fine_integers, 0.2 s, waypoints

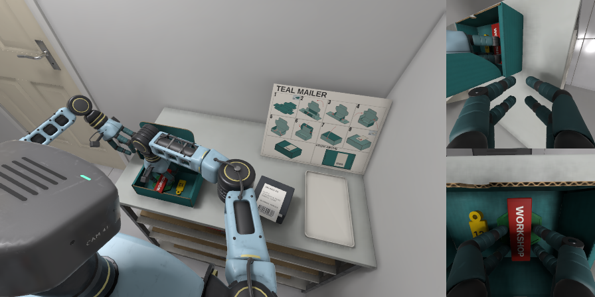R 421 136 827, 0 -1 -100, 0 100 -1, 38, tips 19 -28 130, 19 27 130, -19 27 131, -19 -28 131. L 480 273 895, 1 -58 -82, -1 82 -58, 14, tips 19 16 131, 19 -15 131, -19 -15 131, -19 15 131. Base. Camera 47 -204 1548, 61 17 -78, 25 -97 -1
42062,13595,82728,-4,31404,-107,3846,1876,-2764,13001,1857,2702,13029,-1857,2747,13053,-1857,-2751,13053,48029,27334,89458,-187,29887,-9476,1440,1868,1555,13108,1857,-1505,13096,-1857,-1532,13098,-1857,1496,13103,0,0,0

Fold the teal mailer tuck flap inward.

42036,13543,83162,-3,31404,-107,4197,1876,-2942,13101,1857,2923,13129,-1857,2903,13052,-1857,-2890,13153,48029,27331,89458,-186,29889,-9472,1492,1868,1602,13098,1857,-1561,13139,-1857,-1568,13141,-1857,1533,13114,-1,1,0
